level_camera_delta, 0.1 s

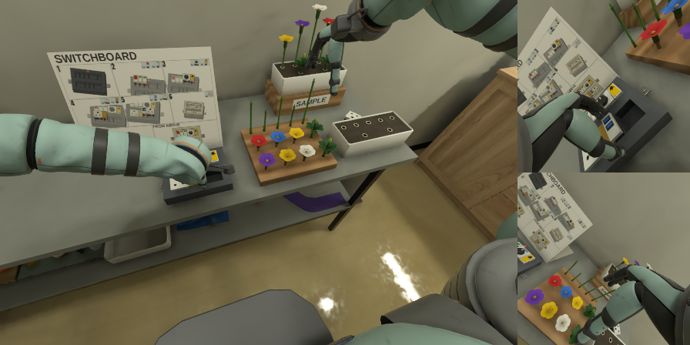R 135 226 408, 0 100 0, -30 0 95, 81, tips 13 -10 103, 18 89 104, 3 90 105. L -139 486 346, -1 100 -1, 30 0 -95, 57, tips 13 -4 105, 18 -74 105, 4 -74 105. Base. Camera 551, 3 80 59, 100 -4 0

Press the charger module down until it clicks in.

R500500500 L506501482501500500501t500500500i500500500m500500500 B500500500
